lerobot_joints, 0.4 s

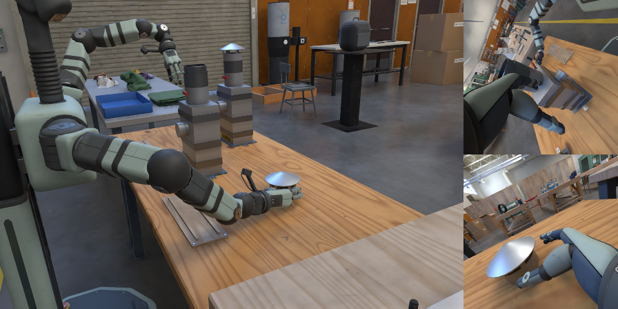R joints 91 54 43 87 -33 16 -3, 645 -264 33, 56 78 -27, 81 -58 0, 81, tips 13 -10 103, 20 89 104, 5 89 105, -8 34 56. L joints 161 37 26 82 27 -77 -107, 474 250 327, 11 -1 -99, -1 100 -1, 81, tips 12 10 103, 20 -87 105, 5 -89 106, -9 -34 55. Torso joints 574. Base. Camera 114 -1109 521, 37 86 -34, 91 -41 -4
{"right_j1.pos": 90.5, "right_j2.pos": 54.5, "right_j3.pos": 43.1, "right_j4.pos": 87.3, "right_j5.pos": -33.0, "right_j6.pos": 16.3, "right_j7.pos": -3.4, "right_grip.pos": 100, "right_thumb_x.pos": 12.6, "right_thumb_y.pos": -10.0, "right_thumb_z.pos": 103.1, "right_index_x.pos": 20.3, "right_index_y.pos": 88.9, "right_index_z.pos": 104.4, "right_middle_x.pos": 5.5, "right_middle_y.pos": 89.3, "right_middle_z.pos": 105.0, "right_ring_x.pos": -8.4, "right_ring_y.pos": 33.8, "right_ring_z.pos": 55.6, "left_j1.pos": 160.5, "left_j2.pos": 37.3, "left_j3.pos": 26.2, "left_j4.pos": 81.7, "left_j5.pos": 27.2, "left_j6.pos": -76.9, "left_j7.pos": -107.0, "left_grip.pos": 100, "left_thumb_x.pos": 12.4, "left_thumb_y.pos": 10.3, "left_thumb_z.pos": 103.3, "left_index_x.pos": 20.0, "left_index_y.pos": -87.5, "left_index_z.pos": 104.9, "left_middle_x.pos": 5.0, "left_middle_y.pos": -89.4, "left_middle_z.pos": 105.6, "left_ring_x.pos": -8.7, "left_ring_y.pos": -33.9, "left_ring_z.pos": 55.5, "t1.pos": 573.7, "forward.pos": 0.0, "left.pos": 0.0, "turn_left.pos": 0.0}

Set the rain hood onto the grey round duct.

{"right_j1.pos": 90.0, "right_j2.pos": 53.6, "right_j3.pos": 43.3, "right_j4.pos": 86.7, "right_j5.pos": -33.0, "right_j6.pos": 16.7, "right_j7.pos": -3.2, "right_grip.pos": 100, "right_thumb_x.pos": 12.6, "right_thumb_y.pos": -10.1, "right_thumb_z.pos": 103.1, "right_index_x.pos": 20.2, "right_index_y.pos": 88.2, "right_index_z.pos": 104.8, "right_middle_x.pos": 5.4, "right_middle_y.pos": 88.9, "right_middle_z.pos": 104.7, "right_ring_x.pos": -8.4, "right_ring_y.pos": 33.8, "right_ring_z.pos": 55.7, "left_j1.pos": 160.4, "left_j2.pos": 37.3, "left_j3.pos": 26.2, "left_j4.pos": 81.6, "left_j5.pos": 27.1, "left_j6.pos": -76.9, "left_j7.pos": -107.0, "left_grip.pos": 100, "left_thumb_x.pos": 12.7, "left_thumb_y.pos": 9.7, "left_thumb_z.pos": 103.7, "left_index_x.pos": 19.6, "left_index_y.pos": -88.4, "left_index_z.pos": 104.7, "left_middle_x.pos": 4.9, "left_middle_y.pos": -89.6, "left_middle_z.pos": 105.5, "left_ring_x.pos": -8.7, "left_ring_y.pos": -34.0, "left_ring_z.pos": 54.9, "t1.pos": 573.6, "forward.pos": -0.1, "left.pos": -0.1, "turn_left.pos": 0.0}
